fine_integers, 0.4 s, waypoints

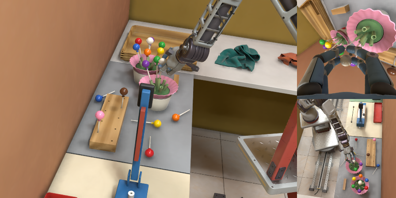R 779 301 209, 75 11 -65, -60 50 -62, 3, tips 18 -11 144, 18 7 142, -18 19 146, -18 -23 147. Base. Camera -430 751 896, 79 -26 -56, -23 -97 11
77894,30074,20945,-11980,19748,-4189,271,1834,-1135,14369,1842,736,14211,-1842,1876,14634,-1842,-2292,14674,0,0,0

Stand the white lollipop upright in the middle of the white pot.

77894,30071,21140,-11983,19749,-4189,3533,1834,-2814,14690,1842,2761,14695,-1842,2809,14638,-1842,-2790,14673,17,-11,-2
